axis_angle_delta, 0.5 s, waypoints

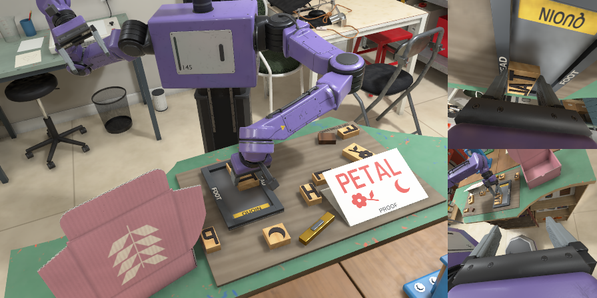R 295 -299 319, 50 55 -67, 58 -79 -22, 94. L 478 162 44, -38 -20 -90, 47 -88 0, 59. Base. Camera 1216 276 738, -77 -17 -62, -15 98 -10

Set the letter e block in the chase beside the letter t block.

right position: 0.0 0.0 0.0
left position: 0.0 0.0 0.1; rotation: 0.15 0.67 0.73 0.1; gripper: 7.4
base: 0.0 0.0 0.0
